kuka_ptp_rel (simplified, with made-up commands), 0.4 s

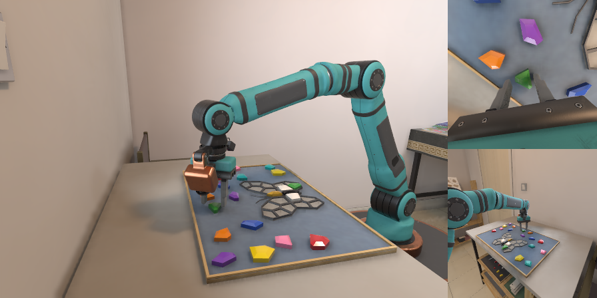R joints -10 27 77 0 76 -43, 903 145 35, 0 0 -100, -80 60 0, 45. Camera 1084 787 355, -30 -92 -26, -95 31 0

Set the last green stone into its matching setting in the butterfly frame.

PTP_REL {A1 0.06, A2 -0.09, A3 0.53, A4 0.32, A5 -0.72, A6 -0.17}
GRIP(5.5)
